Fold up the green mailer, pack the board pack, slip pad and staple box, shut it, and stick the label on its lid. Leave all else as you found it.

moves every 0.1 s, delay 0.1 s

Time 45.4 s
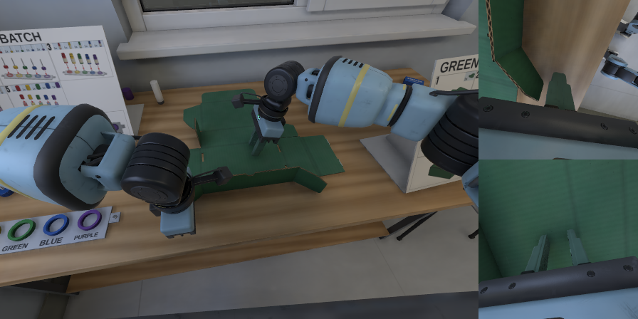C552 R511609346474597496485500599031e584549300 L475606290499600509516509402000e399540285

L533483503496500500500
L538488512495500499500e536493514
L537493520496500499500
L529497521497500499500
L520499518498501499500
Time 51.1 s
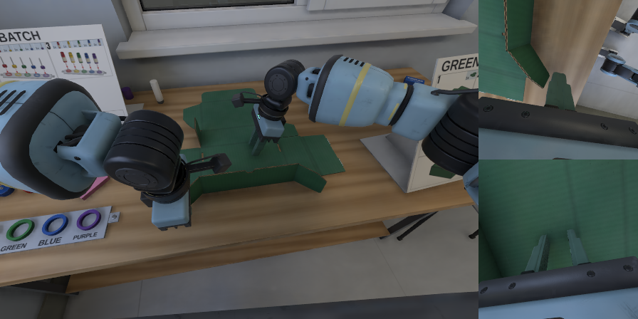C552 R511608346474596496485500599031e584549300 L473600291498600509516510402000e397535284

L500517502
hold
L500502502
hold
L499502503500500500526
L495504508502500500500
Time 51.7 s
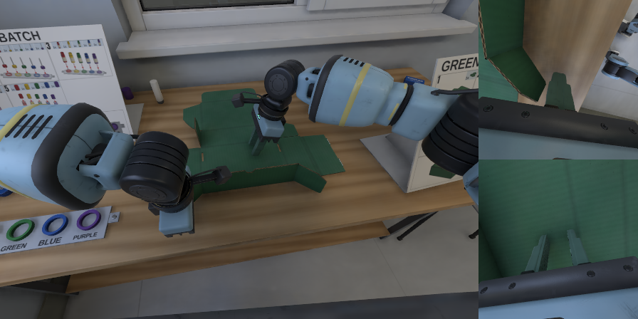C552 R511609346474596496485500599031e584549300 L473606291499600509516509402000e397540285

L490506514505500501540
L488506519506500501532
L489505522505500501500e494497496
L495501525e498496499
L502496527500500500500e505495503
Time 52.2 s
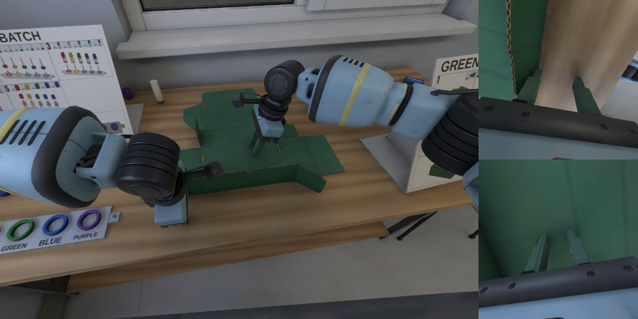C552 R511609346474596496485500599031e584549300 L469609299497598517515517403050e394541283

L509493527497500499500
L515491526494500499500
L521491523493500498500
L526493519491500498497
L527496512491500499500
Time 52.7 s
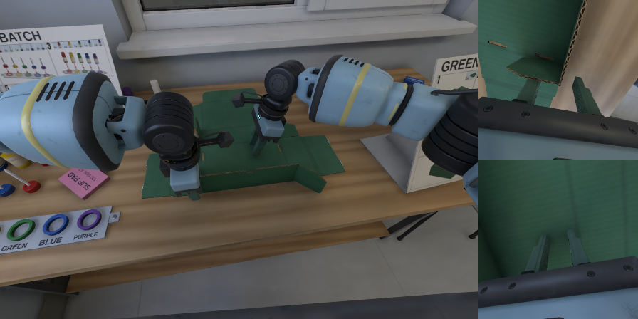C552 R511609346474597497485499599031e584549300 L476604311499600509516509402050e401538286

L528499507493501499481
L525501501496501499500
L520501497498500500468e518498506
L512501497
L505501499
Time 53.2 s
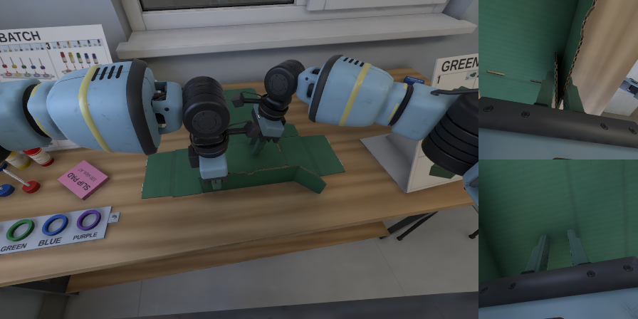C552 R511609346474596496485500599031e584549300 L488603312499600500516500401010e413539291

L502502499
hold
hold
L502502502499500499516
L501501506499500499535
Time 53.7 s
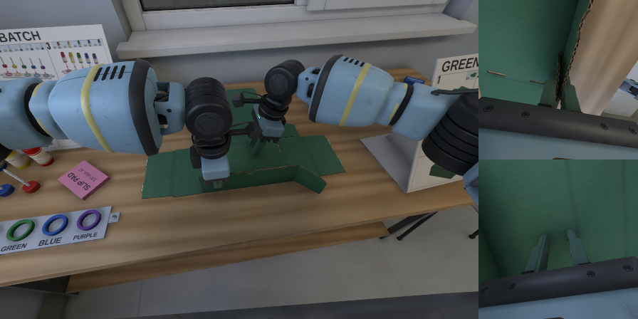C552 R511609346474597496485500599031e584549300 L488603311499600501516501401009e414539292

L500498510
R500522498 L498493511
R503515499 L498482508
R506505499 L499474504499500500526
R511490500 L500477502
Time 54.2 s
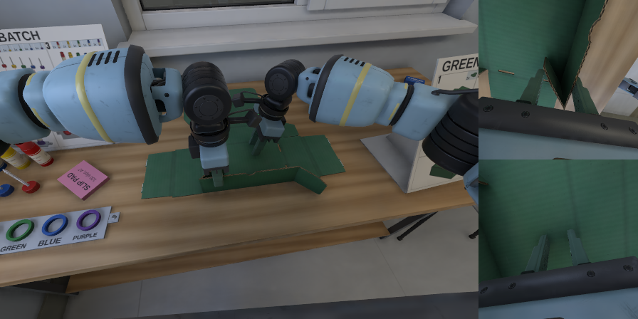C552 R511608346474596496485500599031e584549300 L488598314500600500516500401044e414537291

R515473501500500499484e512483498 L501483501500499500500
R514460502501500499500e510475499 L502485506500492500500
R514459502502500497500 L502485512500484500500
R516463498502500496500 L503491519500472500500e510492502
R519468492502501495500 L504499524500462500500e513496503
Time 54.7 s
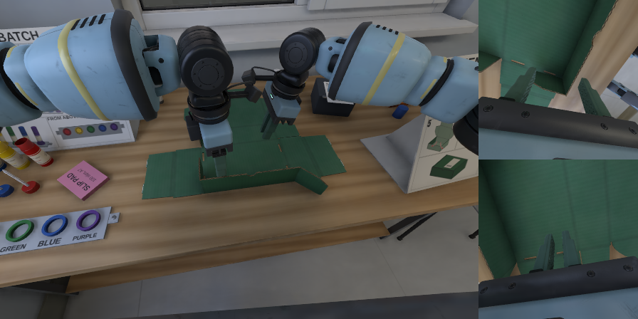C552 R519592346477597498485499599015e589541298 L489587318500600500532500405070e416532291

R520478480502501495500 L505506525500458500500e513501503
R520490470502500495500 L504511523500458500500e513503503
R521499464502500495500 L503517517500458500500
R521499463502500496500 L502521512501457500500
R520500462502500496500 L501526506501457500500
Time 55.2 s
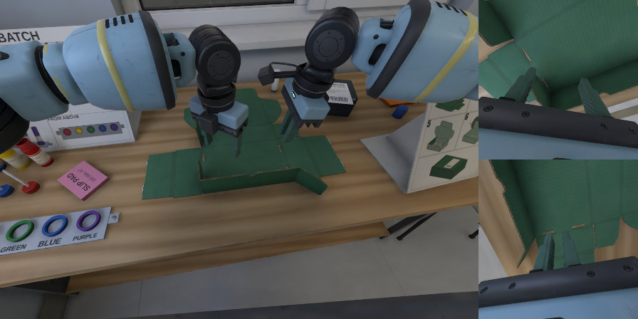C552 R529585332486599502485495599015e602534293 L491593329500600499590500456070e422532293

R520500463502501495500 L500527502500459500500
R520500462502501495500e522493485 L499527500500467500500e502510501
R520500463502500496500 L499526500500477500500
R520500462501500496500 L500520500501488500500
R519503464501500495500 L500516500
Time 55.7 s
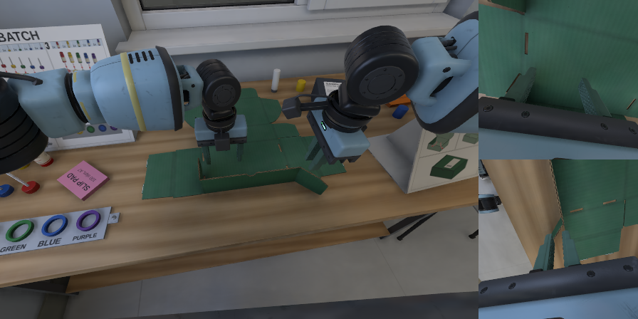C552 R540584312494600507486492599015e615531284 L491606330500600500599500514070e424539293

R515515472501500496500 L500510500
R510528481 L500507500
R505537491e505516497 L500506500
R502540497e499514501 L500506500
R500534500e498514502 L500508500
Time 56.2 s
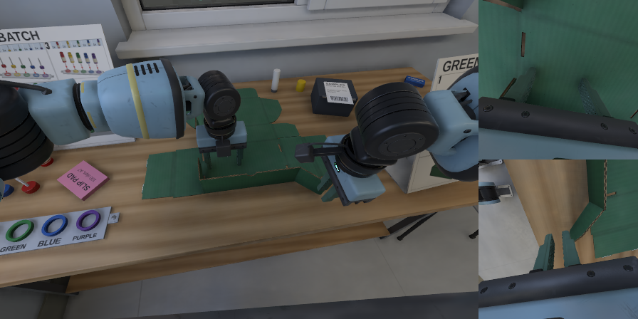C552 R546595301498600509486491599015e621536279 L491610330500600500599500515070e424542293

R500524502501500500512 L500510500
R502515511503500500500
R504510520505500501530
R505506525506500501500
R504503525505500501500
